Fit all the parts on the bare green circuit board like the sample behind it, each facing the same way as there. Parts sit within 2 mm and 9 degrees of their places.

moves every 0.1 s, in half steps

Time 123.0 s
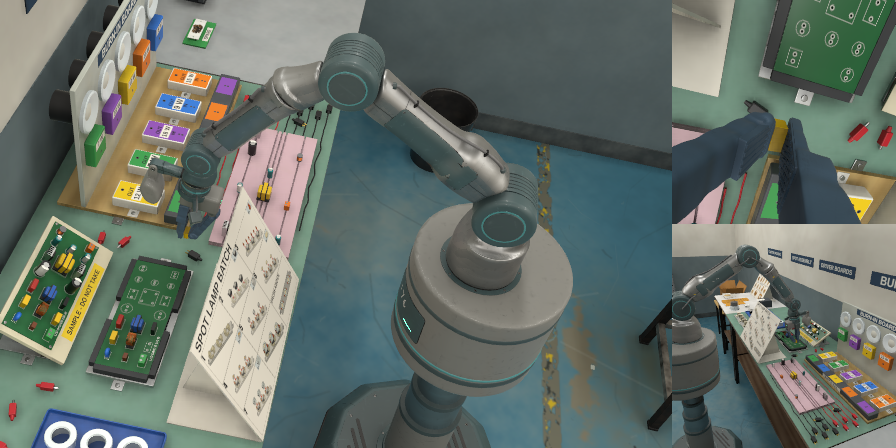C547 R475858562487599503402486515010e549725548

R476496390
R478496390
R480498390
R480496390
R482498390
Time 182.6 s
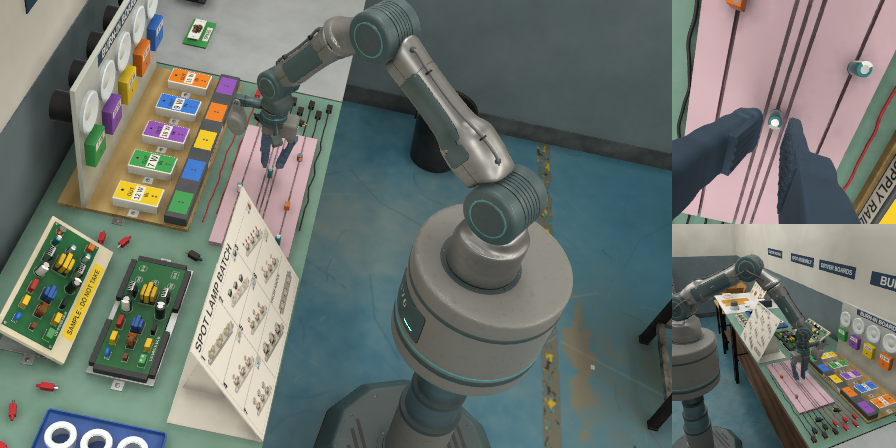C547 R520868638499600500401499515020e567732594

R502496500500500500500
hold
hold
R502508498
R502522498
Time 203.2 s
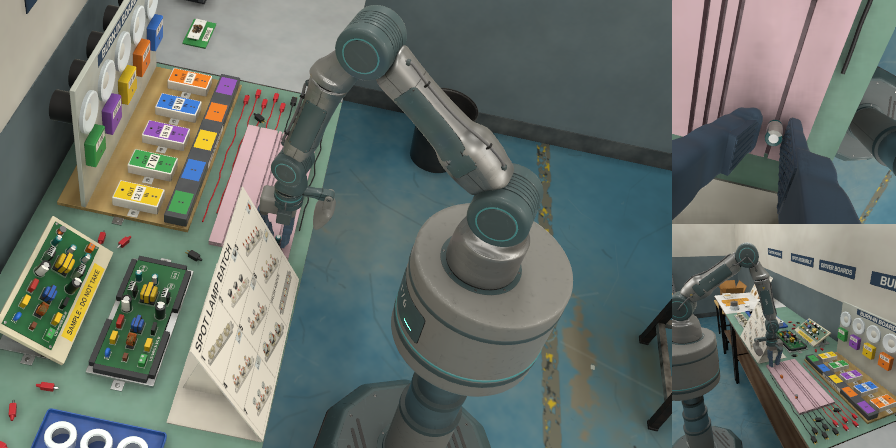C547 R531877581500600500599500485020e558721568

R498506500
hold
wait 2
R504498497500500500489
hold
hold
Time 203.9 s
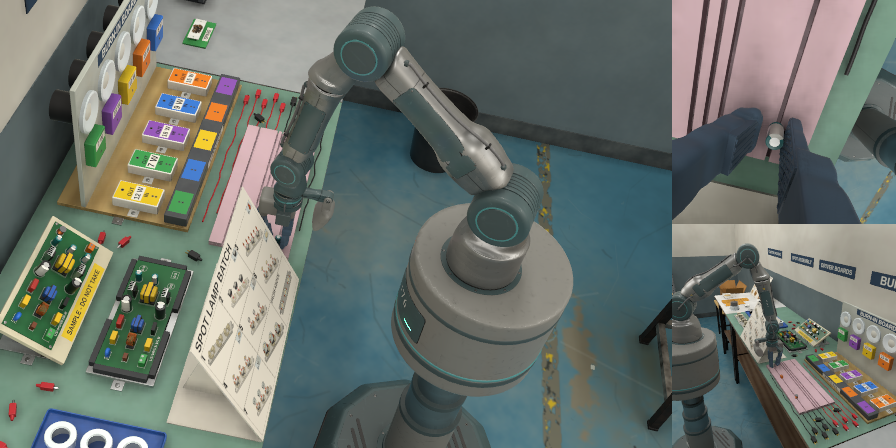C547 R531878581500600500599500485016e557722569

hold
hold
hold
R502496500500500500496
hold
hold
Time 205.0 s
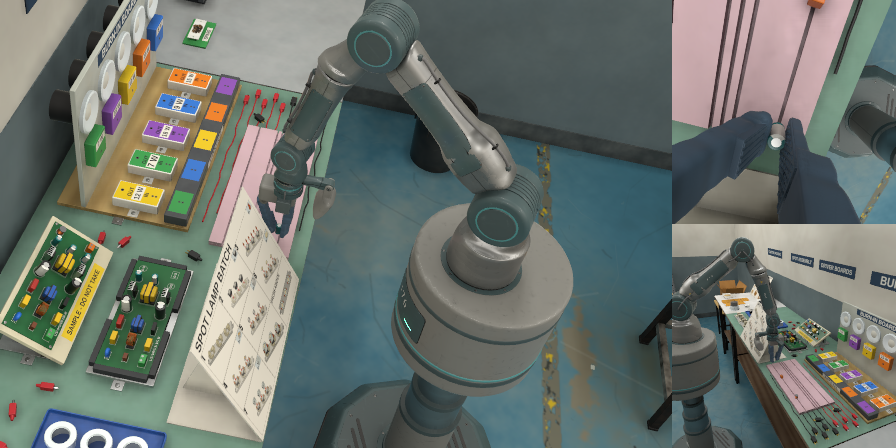C547 R529866583500600500598500481012e562715567

R446434541500540500500
R426456555500560500500
R410476556500574500500
R403486552500580500500
R399492542501584502500
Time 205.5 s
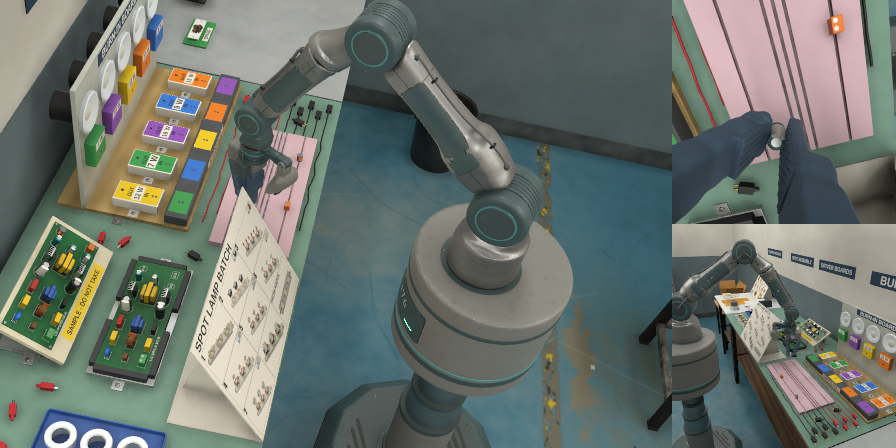C547 R508858596501600499571499429012e562718569

R395494531501586502500
R393496514502586501500
R392498496501584503500
R396498473501584503500
R405498453501586502500
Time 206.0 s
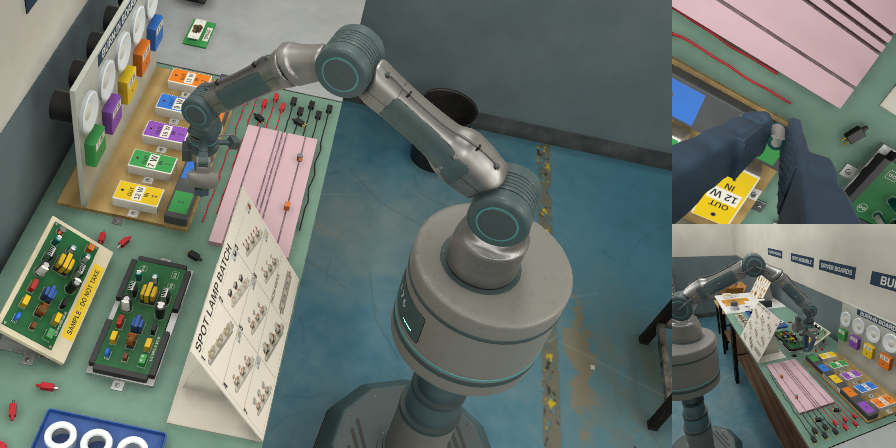C547 R480858596501600499501499400012e550733569

R420498430502586502500
R437498412500586502500
R455496397500584502500
R471496391501584502500
R489498389499586503500
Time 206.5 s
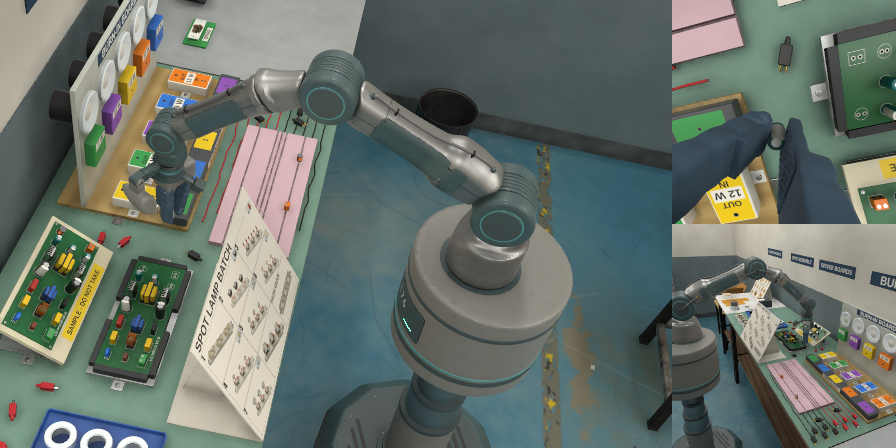C547 R466858572500600500432500427012e543739556

R503500388498586501500
R514502388499586501500
R520508391500586500500
R524518405500582500500
R523524426500572500500
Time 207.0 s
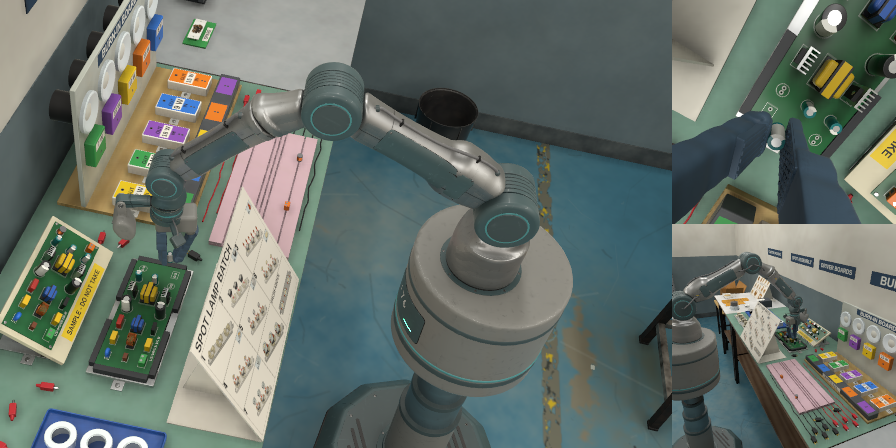C547 R469860547500600501401500487012e543735541

R516528458498554500500
R508526482498534500500
R502516498498516500500
R502504500500506502500
hold
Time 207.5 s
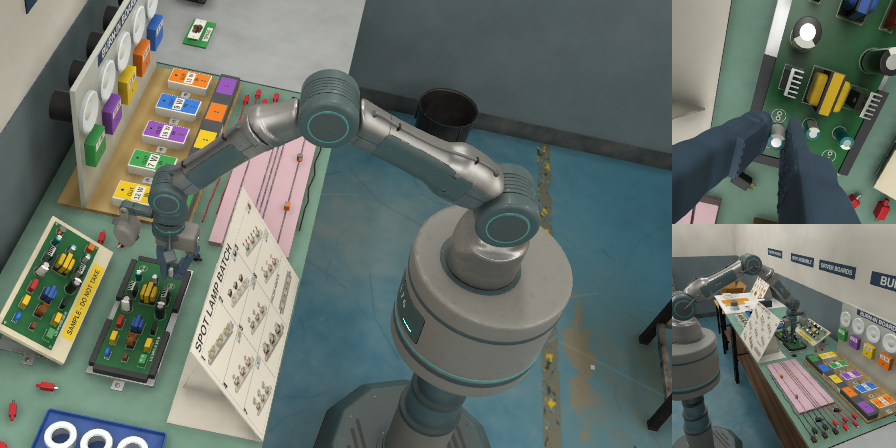C547 R471866542499600500401499516012e542737538

hold
R502512498
R502526498
R502532500
R502524500500498500500
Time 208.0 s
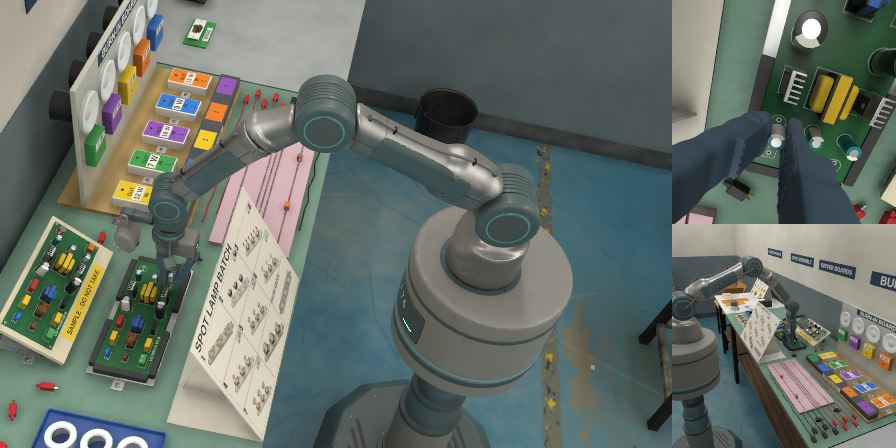C547 R471871541499600500401499516012e540740538

R504518499
R502512498500500500500
R502508498
R502506498
hold
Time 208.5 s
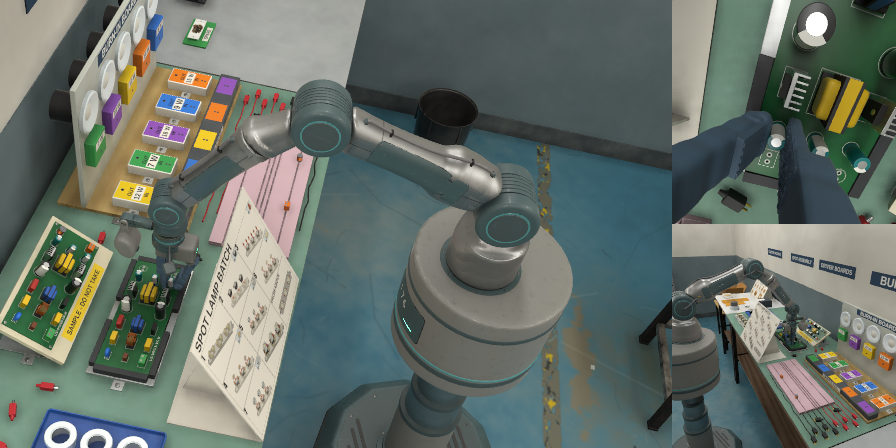C547 R471875541500600500401500515012e539742538

R504500499
hold
hold
R504498499500500500510
R504498499500500500505
hold
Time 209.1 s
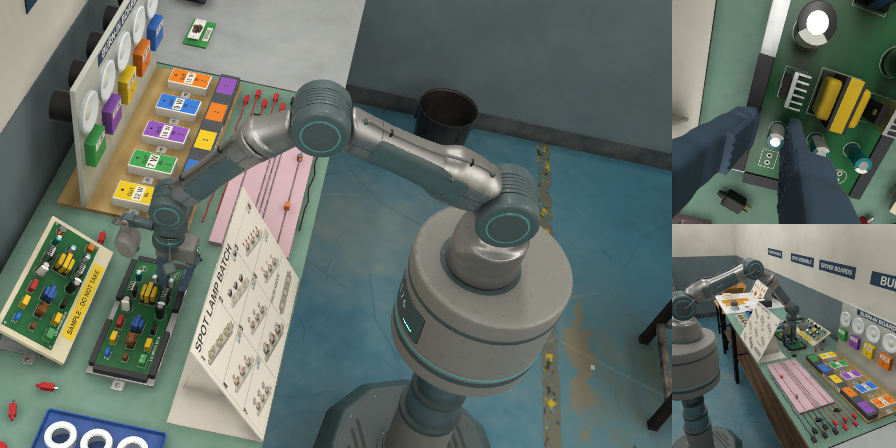C547 R471875541499600500401499515022e539743538

hold
hold
hold
hold
hold
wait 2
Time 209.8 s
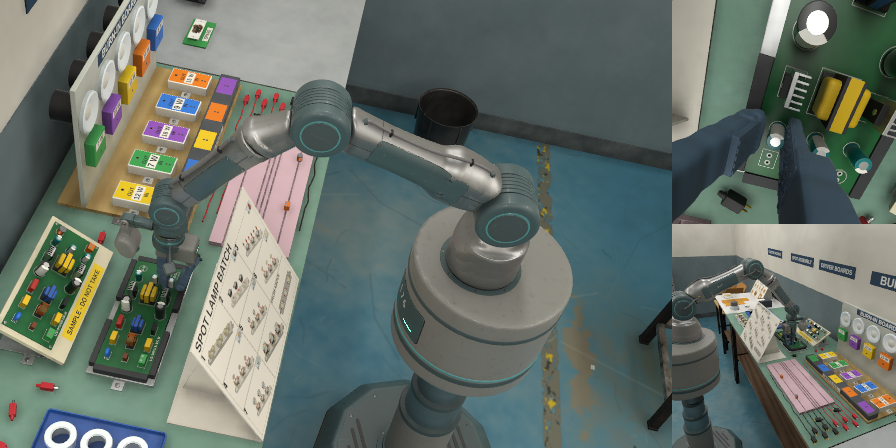C547 R471875541499600500401499515017e539743538

R502470498
R502444502
R508426523
R520430550
R528450581
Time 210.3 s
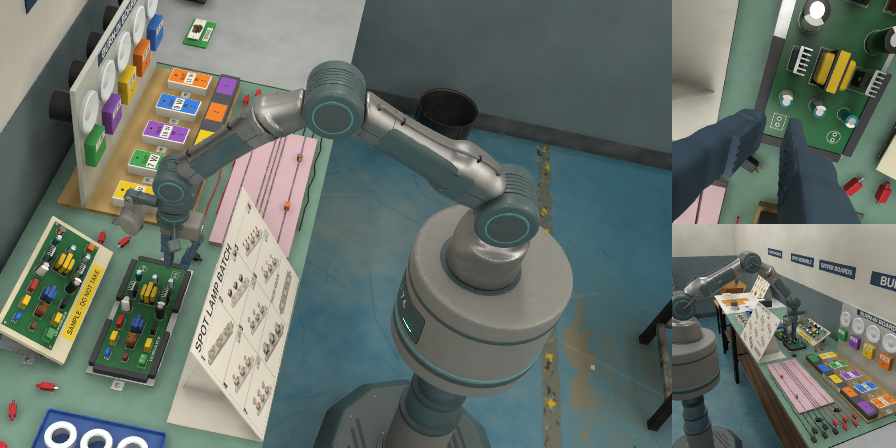C547 R473861548499600500401499515017e543733541

R537474598500500498504
R542490607
R546496604
R550498604
R549496602
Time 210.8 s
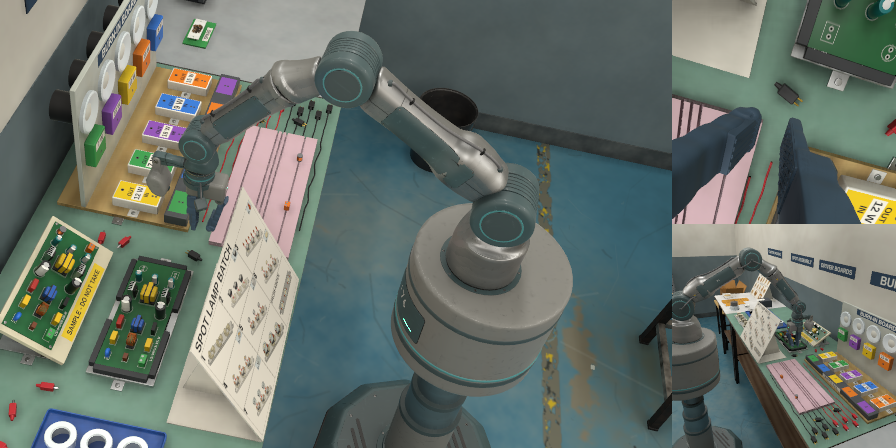C547 R484860576500600499401500515021e549728556

R551496602502500500500
R553496601
R555498601
R557496599
R561498596
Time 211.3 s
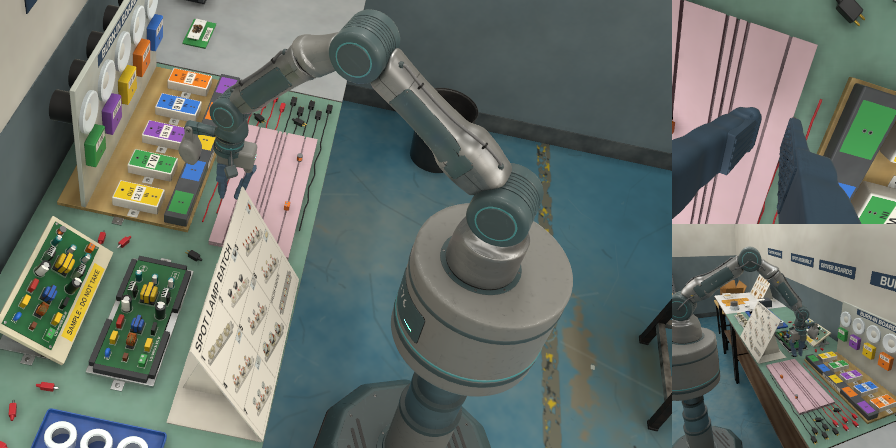C547 R498859602500600500401500515021e556726571

R563496596
R565498596
R565498596
R566498593
R568496591
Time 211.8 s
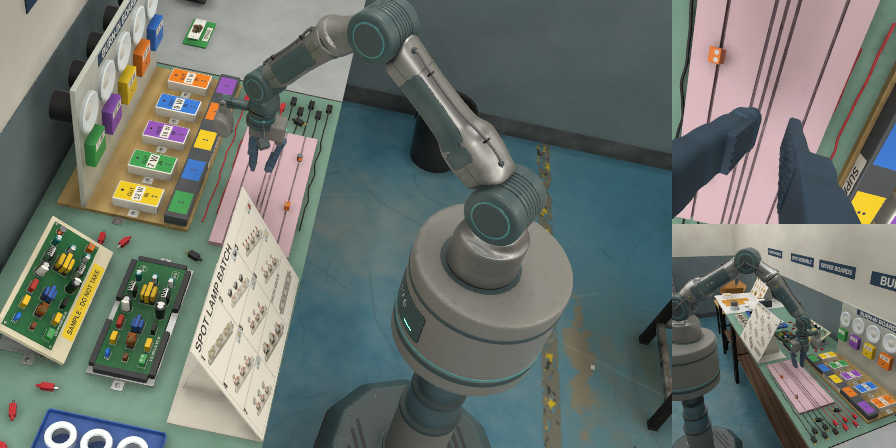C547 R515860627500600500401500515021e565725585

R572496589
R574498588
R576500588
R573506584
R565516571
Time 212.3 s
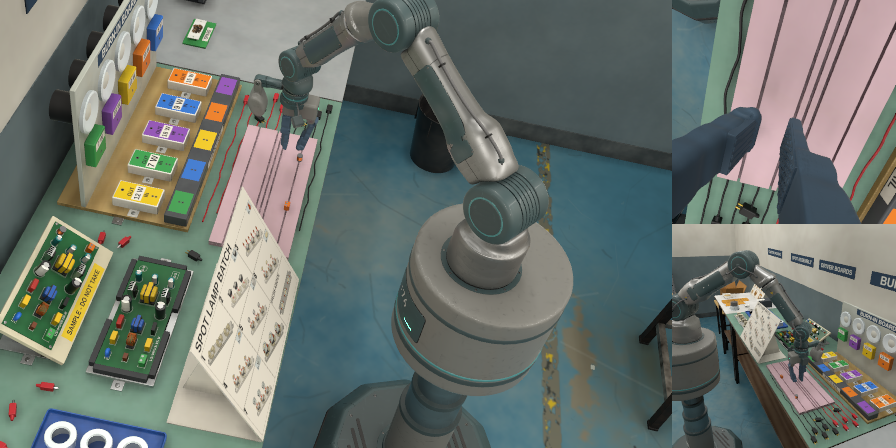C547 R533861650500600500401500515021e576727599

R553528557
R533532532502500500500
R514528510
R504514499
hold
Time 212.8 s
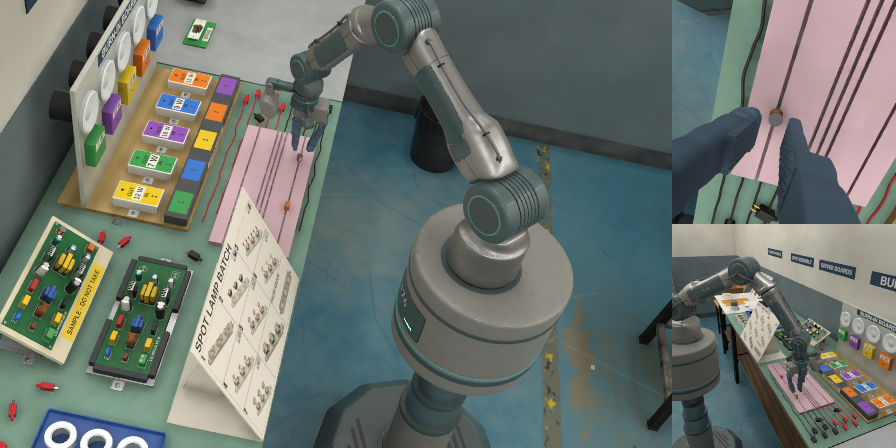C547 R539868656500600500401500515021e578732605

hold
R502498498
hold
hold
hold
R502498498
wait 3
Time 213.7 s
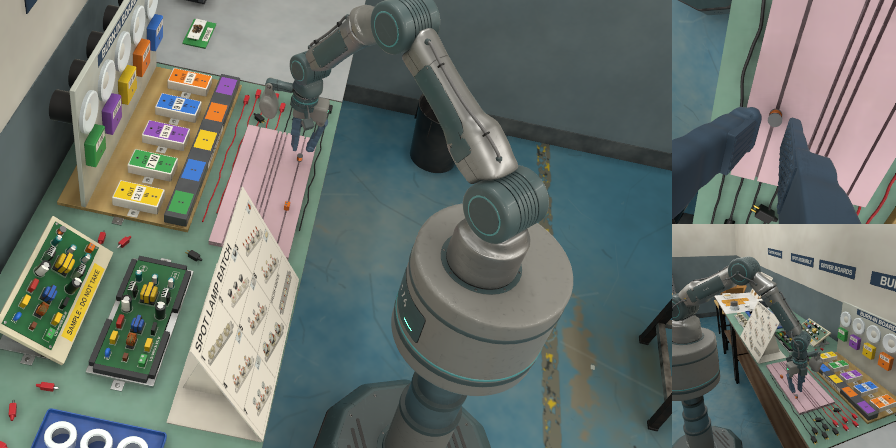C547 R539868656500600500401500515021e578733605

R502514500
R502532500
R502542498
R502536498
R506526497
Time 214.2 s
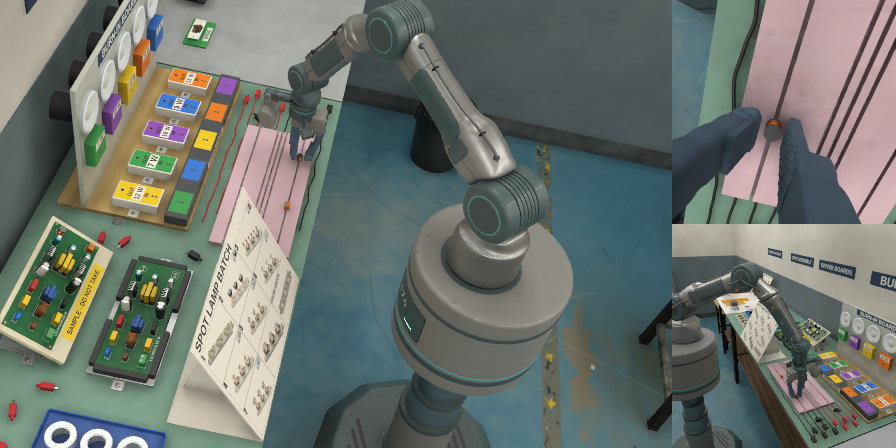C547 R538876656500600500401500515021e576738607

R506514499
R506506499
hold
hold
R502496498
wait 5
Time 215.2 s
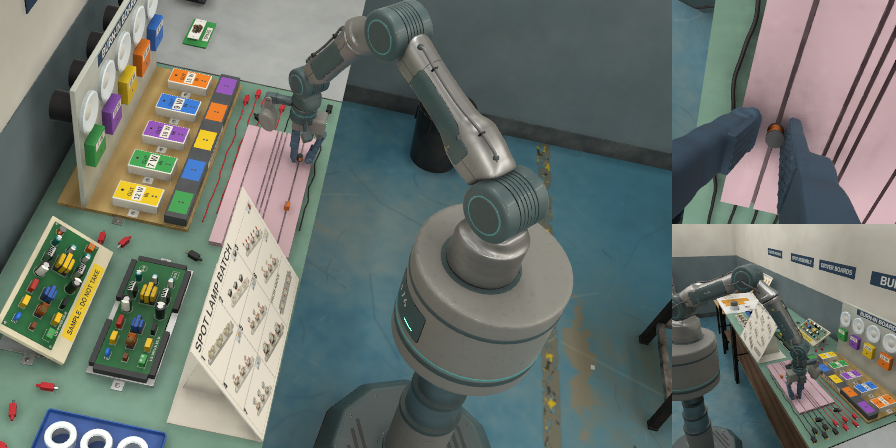C547 R539878656500600500401500515021e576740608

R504496499500500502489
hold
R502496498500500500500
hold
R502498498
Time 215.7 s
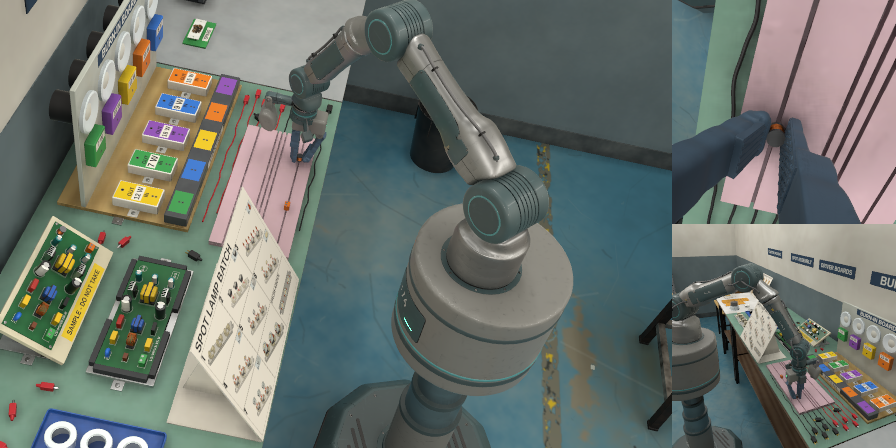C547 R539878656500600500401500515013e576739607

hold
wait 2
R502470500
R499442496
R492416485
R479412467
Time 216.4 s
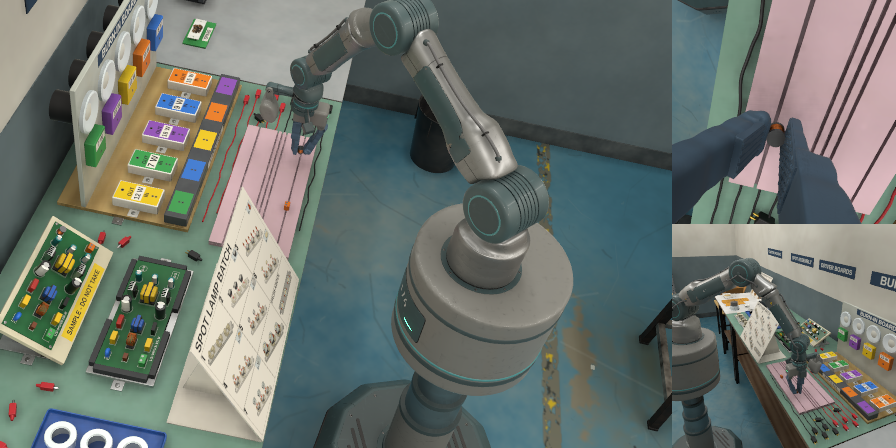C547 R538868655499600501401499515013e578732604

R457430444
R440458422
R430482411
R428492410
R430496407
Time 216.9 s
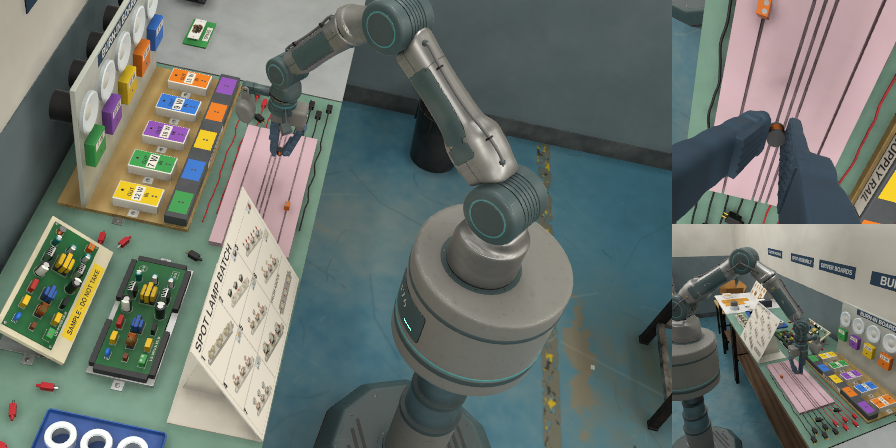C547 R525858639500600501401500515013e571724591

R430496407
R428496408
R428498408
R430498407
R430498409
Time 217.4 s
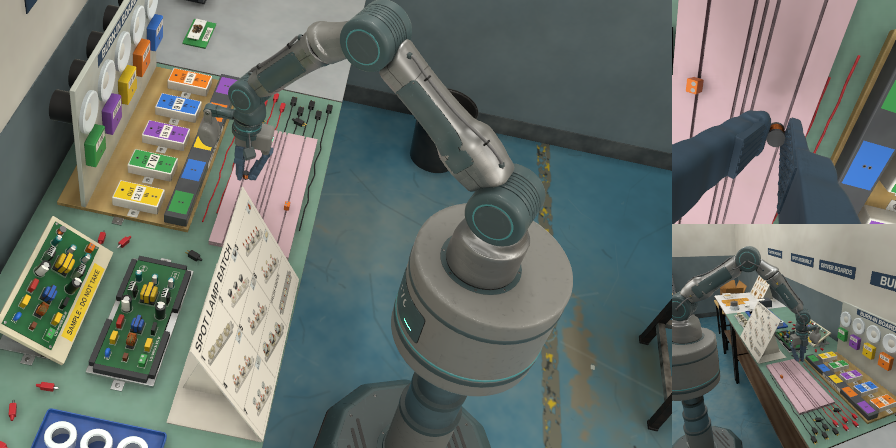C547 R505858615500600501401500515013e560725578

R430496409
R430498407
R428496408
R428496408
R428496410
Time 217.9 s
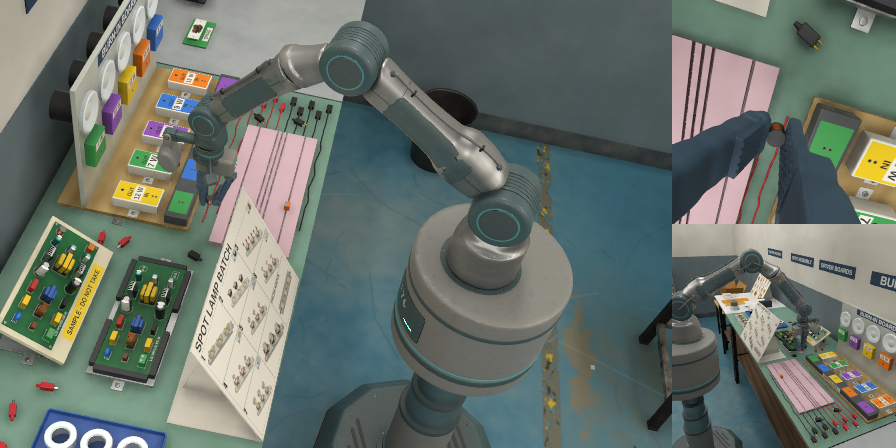C547 R484858589500600501401500515013e551729564

R430498409
R430498407
R430498407
R430500407
R430504411
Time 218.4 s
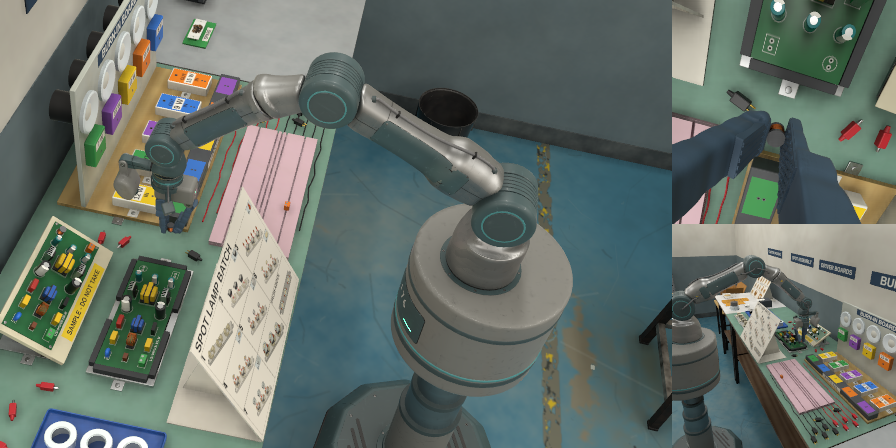C547 R465858565500600501401500515013e542739550

R438516420
R452528436
R472532462
R490528485
R502514498
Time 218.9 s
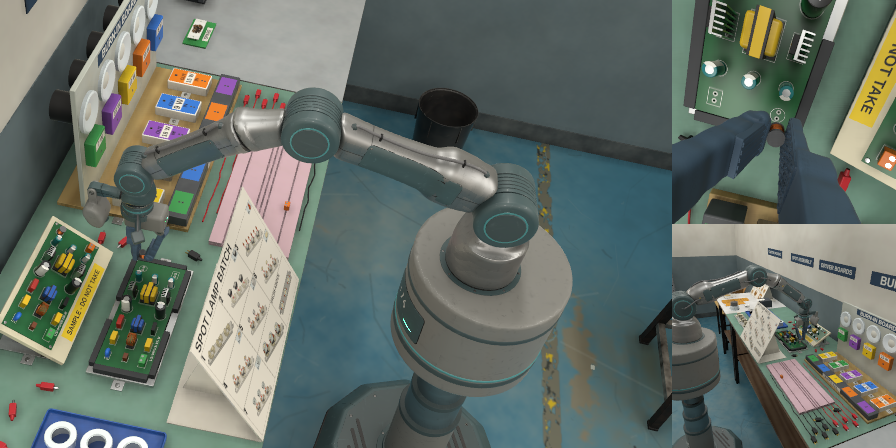C547 R454865552500600501401500515013e536752543

hold
R502496500
hold
R502500500
R502512500
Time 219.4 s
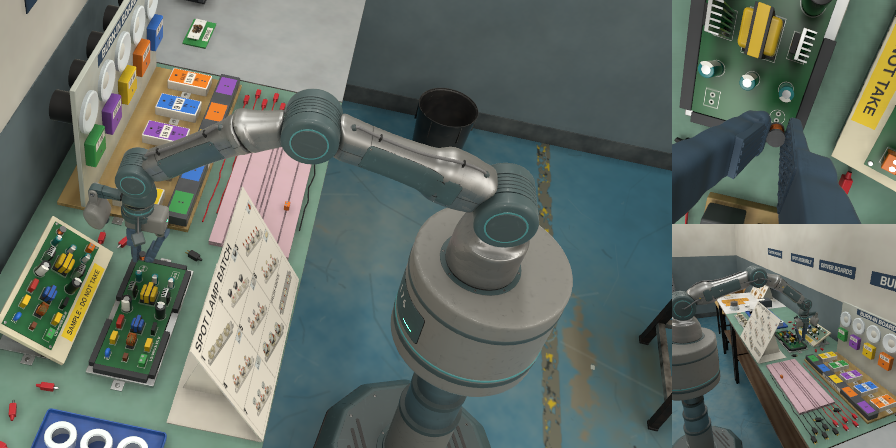C547 R454866552500600500401500515013e536752543

R502526500
R502530500
R504526499
R504516499
R504512499
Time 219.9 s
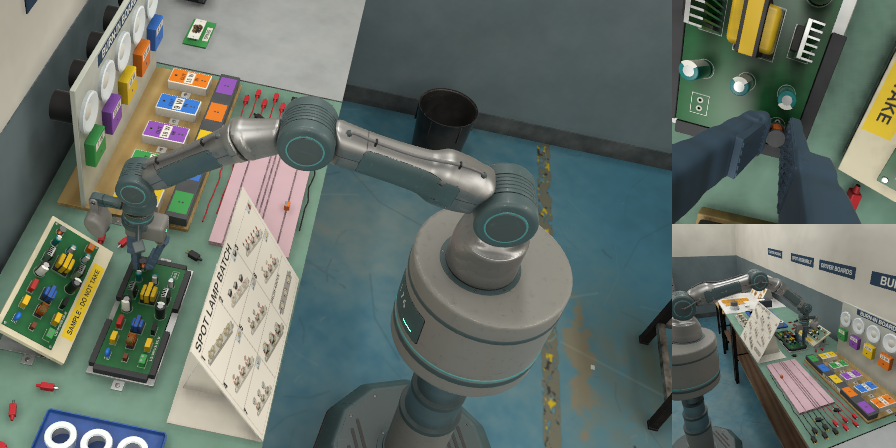C547 R454873552500600500401500515013e535757543

R502508500
R502508498
hold
hold
R504498497500502500510
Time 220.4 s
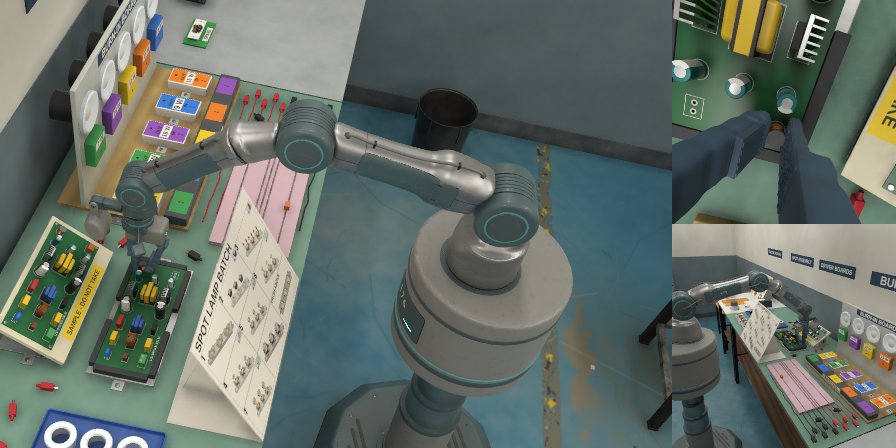C547 R454875552500600500401500515013e534759544

R504498499500502500505
R504498499500500500500
hold
hold
hold
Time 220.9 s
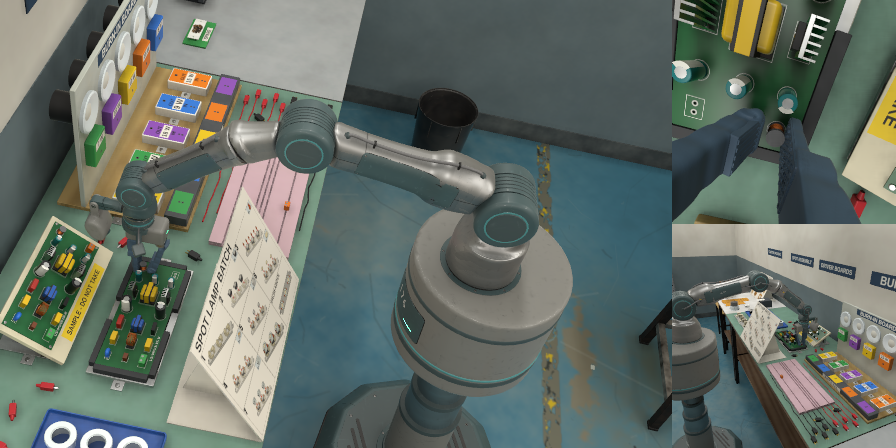C547 R454875552500600500401500515018e534759544

R500470498
R502442502
R515422518
R534426539
R554444561500500502500
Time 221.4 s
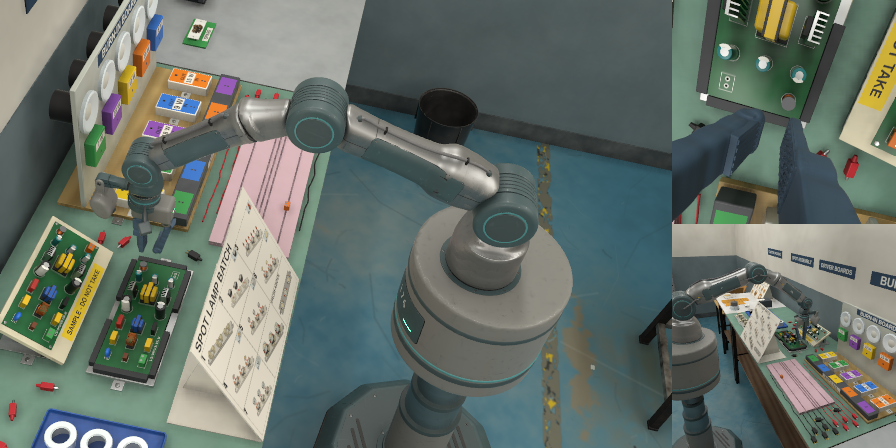C547 R458861558499600500401499515018e538747546

R572468576501500504507
R583488580501500504500
R587494580501500504500
R588498576501500504500
R590496573
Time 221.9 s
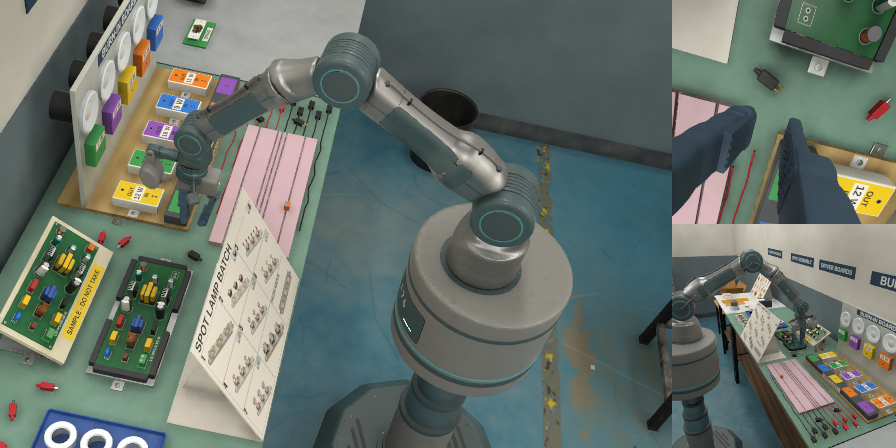C547 R479859578494600500401494515025e548730557

R592496571502500502500
R593498569503500504500
R595498569503500504500
R597496566501500504500
R597496564501500504500
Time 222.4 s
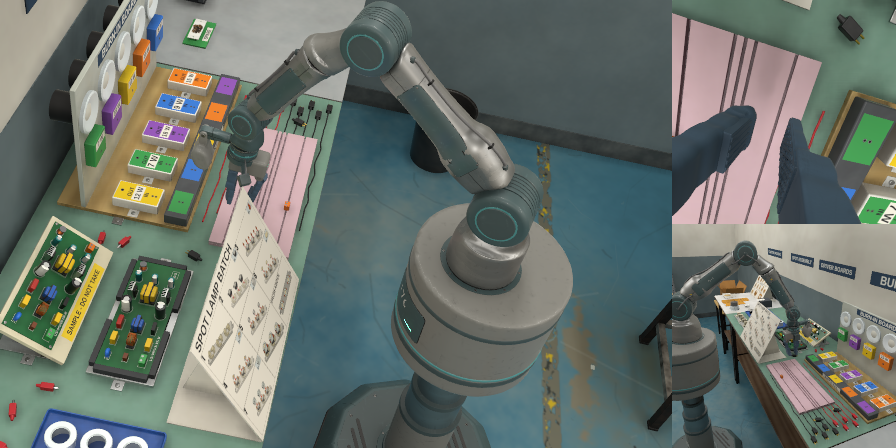C547 R503859596490600501402490515025e560719569

R598498562503500504500
R600500558
R601504552500500502500
R591516543501500504500
R576528533
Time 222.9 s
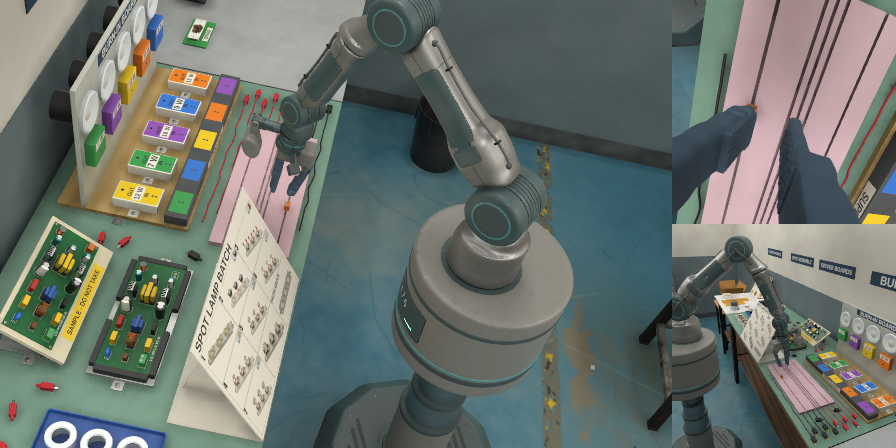C547 R528861610487599502402486515025e572714580

R545534516502500502500
R519530503
R506518497
hold
hold
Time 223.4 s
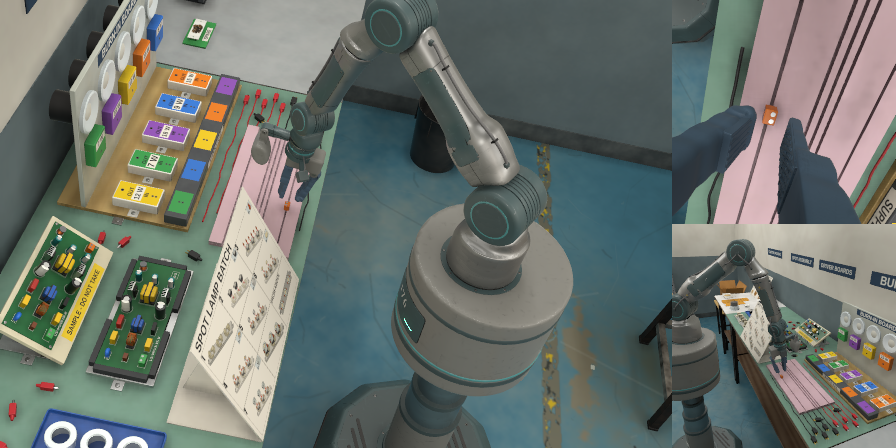C547 R531867612486599503402486515025e572717584

hold
R504520499500500500494
R504540499
R504548499
R502536500
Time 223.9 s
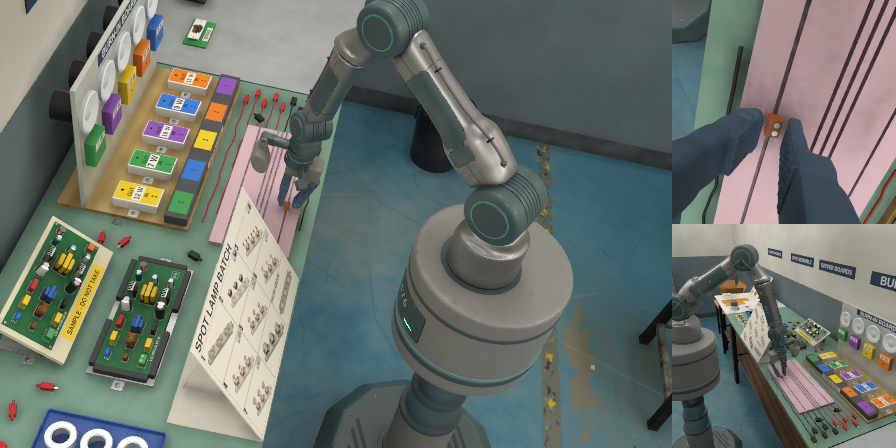C547 R532875612487599502402486515019e569722586

R504524497
R506514497
R504506499
hold
hold
hold
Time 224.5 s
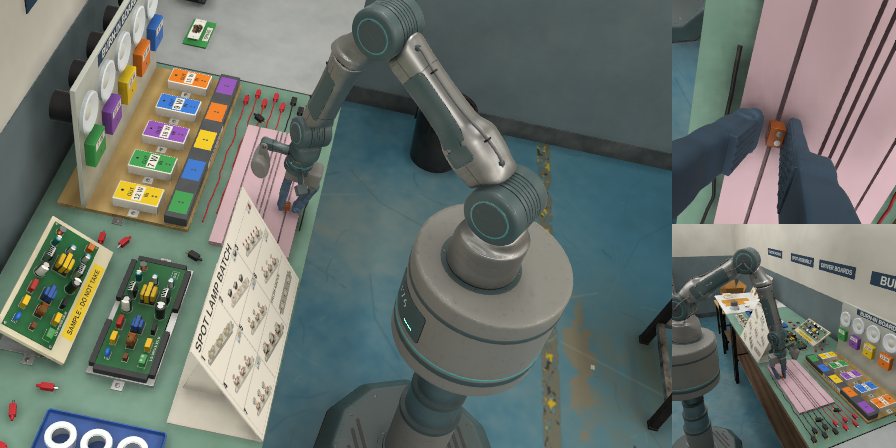C547 R532878612486599503402486515019e567725588

R504496497500500502490
hold
R502498498500500500500
hold
R502498498
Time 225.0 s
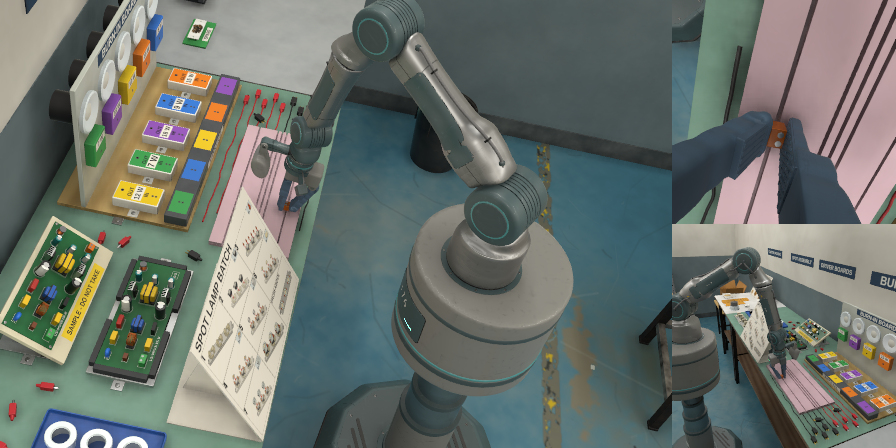C547 R532878612486599503402486515012e567725588

R504498499500500500497
hold
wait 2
R502498498
R502494498
R502472498
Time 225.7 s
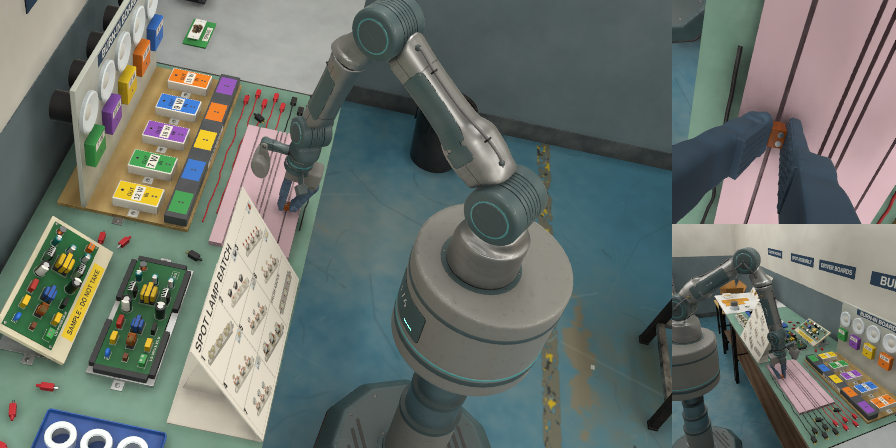C547 R532878612486599502402486515012e567725588

R500444498
R487420494
R470414486
R439432473
R414458462
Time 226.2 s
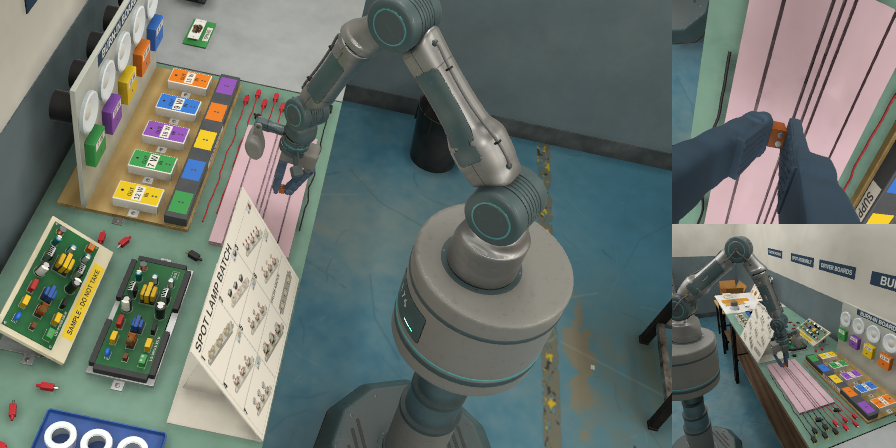C547 R525860609486599503402486515012e572714579

R400480454
R398490450
R401494446
R403496444
R408498437
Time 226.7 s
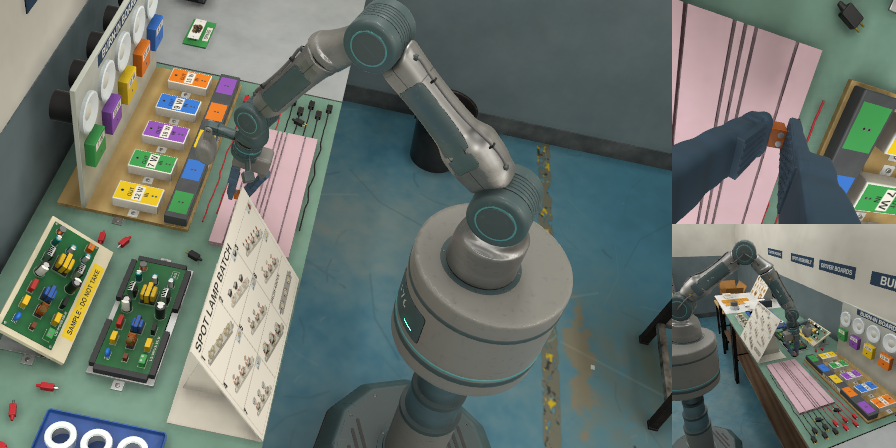C547 R501858598487599503402487515012e560719569

R411498432
R416496424
R421496417
R434496409
R445498403
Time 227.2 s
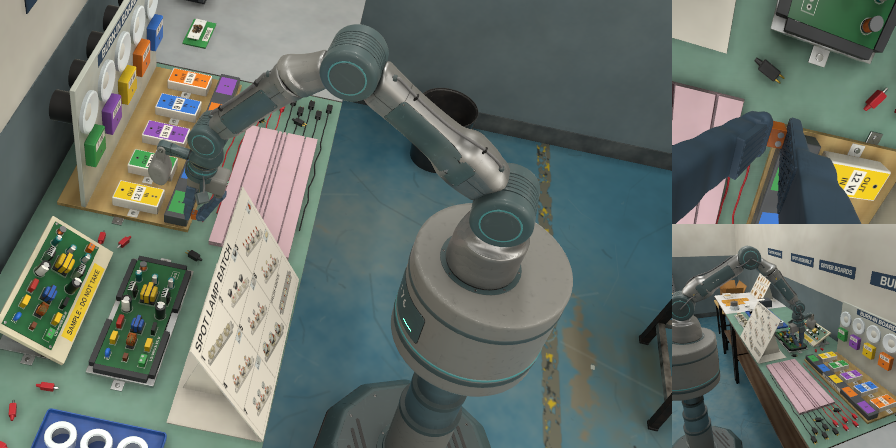C547 R478858579487599503402487515012e550726556

R462500394
R478506392
R496516404
R505528422
R507532454
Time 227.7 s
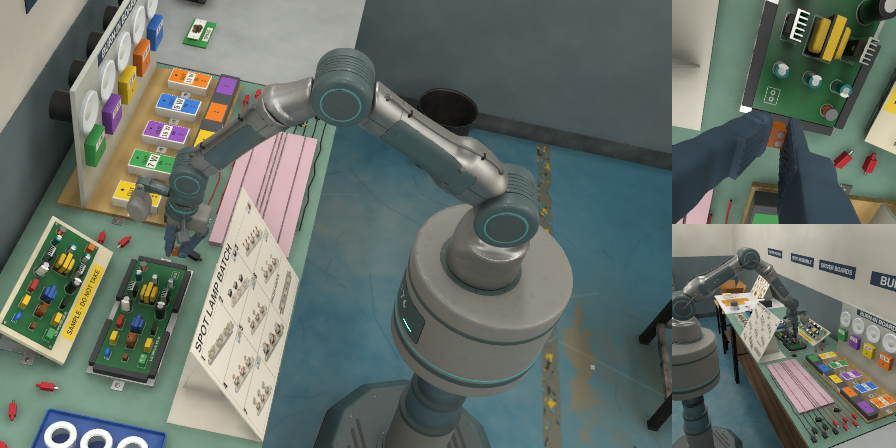C547 R471862552486599503402486515012e546729543

R505528481
R504514497
hold
hold
R502512500
